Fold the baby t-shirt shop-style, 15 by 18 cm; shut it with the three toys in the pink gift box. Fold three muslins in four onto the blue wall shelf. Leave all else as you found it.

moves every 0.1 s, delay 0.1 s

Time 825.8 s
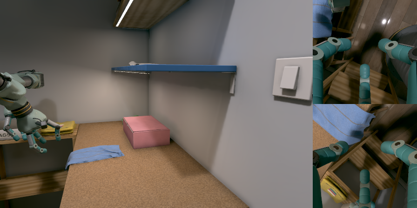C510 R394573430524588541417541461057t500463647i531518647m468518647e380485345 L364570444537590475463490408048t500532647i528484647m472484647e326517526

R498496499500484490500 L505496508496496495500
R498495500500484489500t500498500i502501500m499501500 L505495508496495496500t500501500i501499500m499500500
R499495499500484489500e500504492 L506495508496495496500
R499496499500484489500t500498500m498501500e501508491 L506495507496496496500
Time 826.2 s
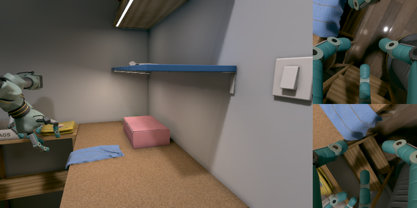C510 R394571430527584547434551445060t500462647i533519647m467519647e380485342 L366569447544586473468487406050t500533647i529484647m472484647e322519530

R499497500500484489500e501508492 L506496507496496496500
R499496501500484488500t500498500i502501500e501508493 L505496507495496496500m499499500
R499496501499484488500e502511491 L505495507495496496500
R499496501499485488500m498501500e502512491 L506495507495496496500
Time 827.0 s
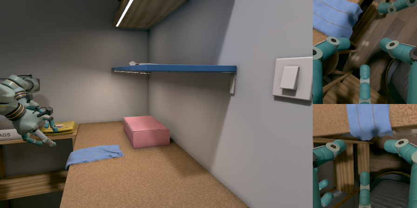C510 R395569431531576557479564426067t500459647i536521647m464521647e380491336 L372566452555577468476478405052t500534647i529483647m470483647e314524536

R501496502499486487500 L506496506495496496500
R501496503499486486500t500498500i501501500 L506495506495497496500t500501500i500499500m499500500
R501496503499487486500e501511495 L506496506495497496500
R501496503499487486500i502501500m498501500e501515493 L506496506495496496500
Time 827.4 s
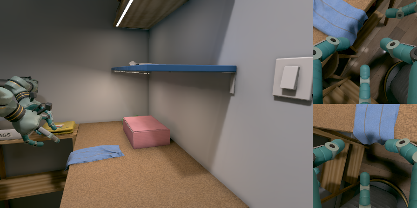C510 R395568433533572562506564423070t500457647i537521647m463521647e380494333 L375565455560572466479473406053t500535647i530483647m470483647e310527538

R502496503499487486500e501517493 L506496505495496496500
R502496504499487485500t500498500i502501500e501513495 L507495505495496496500i501500500m500499500
R502496504499487485500e501515496 L507496505495497496500
R502496504499488485500i502501500m499501500e501515495 L507496505495497496500
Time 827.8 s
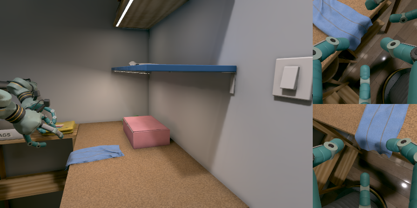C510 R396567434535566566531559425073t500455647i538522647m461522647e381500331 L378564457566567465483468407054t500535647i530482647m470483647e307530539

R502495504499488485500e501515496 L506496505495497496500
R503496504498489485500t500499500m498501500e501515498 L506497504495497496500t500501500m499500500
R503496504498490486500e501515497 L506496503495497496500
R502497503499491487500e500515497 L505497503496497497500
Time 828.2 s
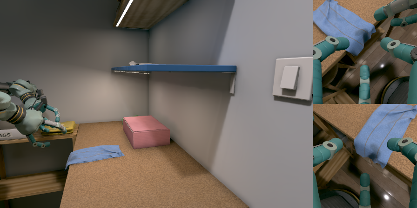C510 R398565436537561570553549430076t500454647i540523647m460523647e381505329 L381562459570561463484462409055t500536647i530482647m470482647e304533540

R501497502500493490500e500512497 L504497502497498498500
R500498502500496494500e501510499 L502498501498499499500
R500497501500498497500
hold
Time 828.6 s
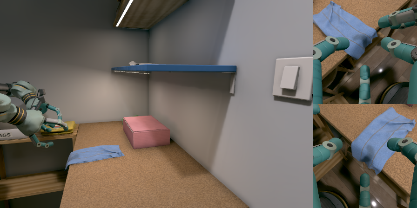C510 R399564437538557573563541435076t500454647i540523647m460523647e381509327 L383561460572558462486459410055t500536647i530482647m469482647e302535541

hold
hold
hold
Le502495500
Le503487501
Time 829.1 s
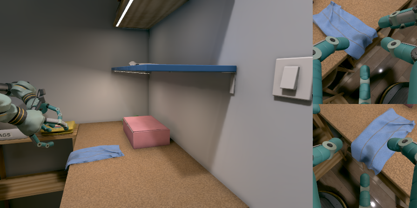C510 R399564437538557573564541435076t500454647i540523647m460523647e381510327 L383562460572558462486459410055t500536647i531482647m469482647e302535541

Le504478502
Le503474504
Le505473501
Le505475500
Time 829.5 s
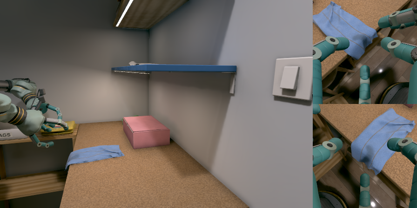C510 R399564437538557573564541435076t500454647i540523647m460523647e381510327 L383562460573558462486459410055t500536647i531482647m469482647e303528542

Le505474500
Le505480498
hold
hold
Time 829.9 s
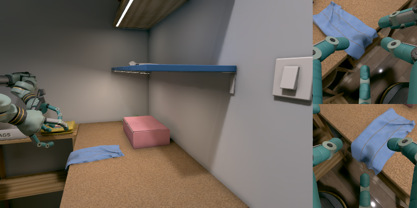C510 R399565437537557573564541435076t500454647i540523647m460523647e381510327 L383562460573558462486459410055t500536647i531482647m469482647e304519542

hold
hold
hold
R499499500e500501502 L499499499e501501499
R499503500e500506502 L499503499
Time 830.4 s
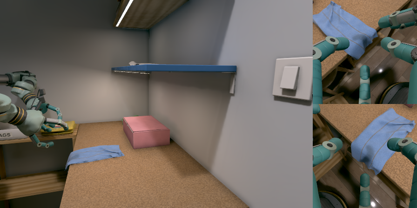C510 R399564437537557573564541435076t500454647i540523647m460523647e381510327 L383562460572558462486459410055t500536647i531482647m469482647e304518542

R499510499 L499510499
R499517499e501518501 L499517500e501518500
R499522500e501523501 L499523500e501523499
R498529500e501529502 L498529500e501529499
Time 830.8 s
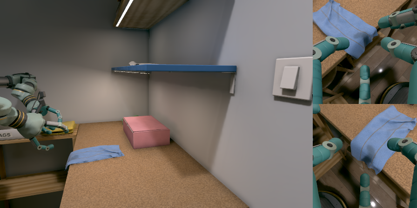C510 R399568437538557573564541435076t500454647i540523647m460523647e381513327 L383565460573558462486459410055t500536647i531482647m469482647e304521542

R499527500e501529501 L499527499e501528500
R499523499e500525501 L499523499e501525499
R499518499e500520501 L499518499e501521499
R499517499e500518501 L499517499e501519500
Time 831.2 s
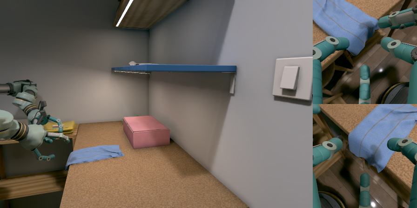C510 R399579437537557573564541435077t500454647i540523647m460523647e381524327 L383576460572558462486459410055t500536647i531482647m469482647e304532542

R499520500e500522501 L499520500e501521500
R499523500e500525501 L499523500e501524500
R499523500e500526501 L499524500e501525500
R499523500e500525501 L499523499e501526499
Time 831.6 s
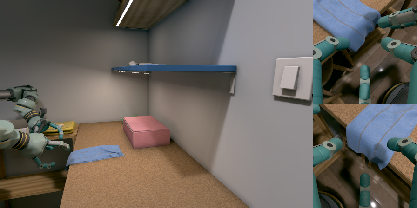C510 R399587437537557573564541435077t500454647i540523647m460523647e381532327 L382584460572558462486459410055t500536647i531482647m469482647e304540542

R499523499e500525501 L499524499e502526499
R499522499e500524501 L499522499e502524499
R499517500e500519501 L499517500e501520500
R499509500e500513501 L499509500
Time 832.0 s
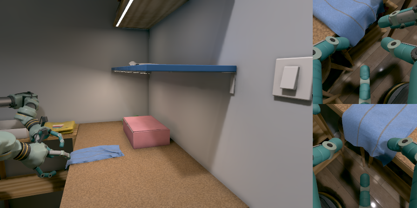C510 R399597437537557573564541435077t500454647i540523647m460523647e381542327 L382594460572558462486459410055t500536647i531482647m469482647e304550542

Re500505501
Re501500501 Le502501499
hold
hold
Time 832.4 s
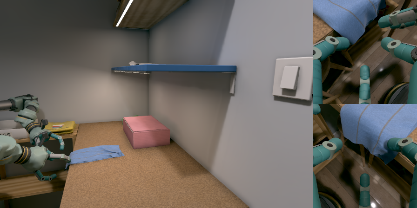C510 R399599437538557573564541435077t500454647i540523647m460523647e381545327 L382596460572558462486459410055t500536647i531482647m469482647e304553542

hold
Rt500499500i501501500
R501500501
R503500503
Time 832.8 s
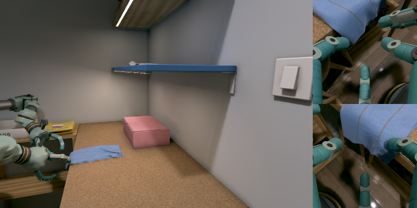C510 R399599437538557573564541435077t500454647i540523647m460523647e381545327 L382597460572558462486459410055t500536647i531482647m469482647e304553542

R504500504t500499500i501501500m499501500
R504500504
R504500503i501500500
R504499503
